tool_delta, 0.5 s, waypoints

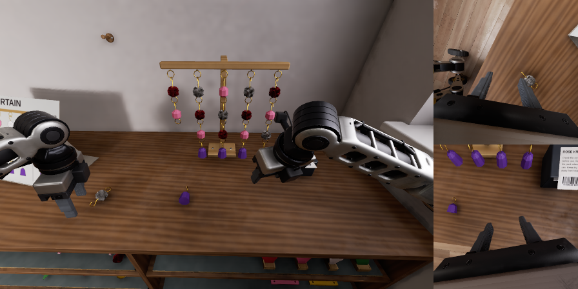R 129 321 315, -11 91 39, 96 -1 28, 56. L -359 371 273, -14 99 -4, -27 0 96, 56. Base. Head -18 35. Camera 1247, 0 58 82, 100 0 0

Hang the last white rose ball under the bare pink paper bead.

R495494493502492497500 L492558523508489418500 B500500500
